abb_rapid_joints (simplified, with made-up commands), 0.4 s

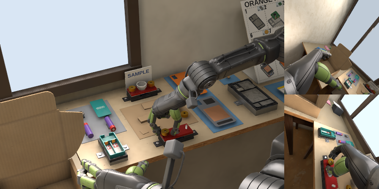R joints 96 21 -96 98 68 -59 48, 505 40 43, 0 0 -100, 80 59 0, 29, tips 15 25 124, 24 68 125, 6 69 125, -10 40 62, -21 39 57. L joints -18 53 94 142 89 -90 88, 275 405 290, 76 -53 -38, -60 -79 -10, 96, tips 15 12 123, 21 -106 124, 4 -106 125, -13 -107 122, -28 -104 102. Torso joints 274. Base. Camera -271 795 900, 63 -54 -56, -67 -74 -4
T_ROB_R: MoveAbsJ [95.8,21.0,-95.7,97.7,68.4,-58.6,48.4], v10, fine, tool0;
T_ROB_R: g_MoveTo 28.9;
T_ROB_R: Set_thumb [15.4,24.7,124.3];
T_ROB_R: Set_index [23.5,68.4,124.8];
T_ROB_R: Set_middle [6.0,68.9,125.3];
T_ROB_R: Set_ring [-9.8,40.2,62.5];
T_ROB_R: Set_little [-21.1,38.9,57.2];
T_ROB_L: MoveAbsJ [-18.1,53.1,94.0,142.0,89.0,-89.8,87.5], v10, fine, tool0;
T_ROB_L: g_MoveTo 96.0;
T_ROB_L: Set_thumb [15.0,12.0,123.1];
T_ROB_L: Set_index [21.1,-105.7,124.2];
T_ROB_L: Set_middle [4.0,-106.2,125.3];
T_ROB_L: Set_ring [-12.6,-106.9,121.5];
T_ROB_L: Set_little [-28.2,-104.4,102.2];
Set_torso [273.8];
Set_base [0.0,0.0,0.0];

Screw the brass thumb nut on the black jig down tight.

T_ROB_R: MoveAbsJ [89.8,21.8,-88.1,85.3,97.0,-55.4,-11.6], v150, fine, tool0;
T_ROB_R: g_MoveTo 29.3;
T_ROB_R: Set_thumb [15.7,25.0,124.3];
T_ROB_R: Set_index [23.5,69.4,125.8];
T_ROB_R: Set_middle [6.0,69.2,125.7];
T_ROB_R: Set_ring [-9.8,40.2,65.8];
T_ROB_R: Set_little [-21.0,39.3,59.6];
Set_base [0.0,-0.1,0.0];
